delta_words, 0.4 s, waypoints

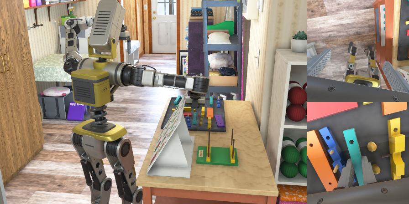R 228 751 1827, 0 100 0, 99 0 -16, 17. L -212 393 2070, 0 100 0, 86 0 -52, 110. Base. Camera 797, -1 34 94, 100 3 0

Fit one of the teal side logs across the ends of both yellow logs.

R right 22 up 72 near 41 cw 15 close 17 L right 0 B500500500
